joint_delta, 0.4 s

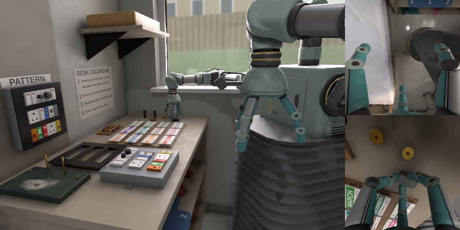R joints 88 91 -90 65 -123 106 -25, 308 -731 33, 0 0 -100, -82 57 0, 22, tips 0 -17 146, 18 10 146, -17 10 146. L joints 122 50 -92 124 -102 120 -56, 360 220 228, 0 0 -100, 0 -100 0, 142, tips 0 82 147, 71 -41 147, -71 -41 147. Torso joints 237. Base. Camera 666 627 398, -24 -94 -24, -97 26 -3

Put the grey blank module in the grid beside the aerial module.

R507502508505484519494484t500507497i488494495m511494495
